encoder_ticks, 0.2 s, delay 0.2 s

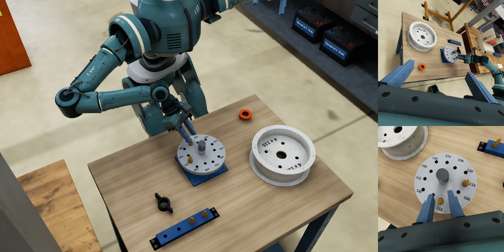R joints 48 73 -53 135 -121 68 38, 418 -234 132, 51 21 -83, 39 -92 1, 28. L joints 55 76 3 128 -60 85 38, 326 237 428, 49 -64 -59, -49 -76 43, 110. Torso joints 369. Base. Camera 1050 -805 1137, -50 44 -75, 66 75 0
2590,2878,1448,3587,674,2825,2475,28,2671,2911,2077,3499,1365,3019,2480,110,369,0,0,2048

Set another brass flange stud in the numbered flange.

2654,2855,1487,3417,775,2856,2358,28,2672,2911,2076,3498,1365,3019,2480,110,369,0,0,2048
